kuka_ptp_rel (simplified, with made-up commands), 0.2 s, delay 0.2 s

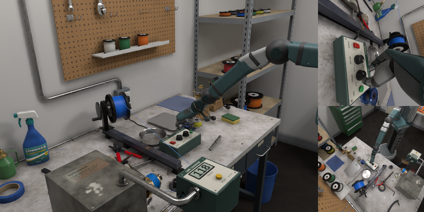R joints -39 78 58 3 -34, 644 461 904, 34 -16 -93, 42 91 -1, 21, tips 15 22 125, 15 72 125, 6 43 74. Torso joints 811. Base. Camera -544 971 1546, 88 -28 -37, -31 -95 -3

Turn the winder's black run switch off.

PTP_REL {A1 -0.36, A2 1.10, A3 -2.92, A4 3.44, A5 11.93}
GRIP(21.0)
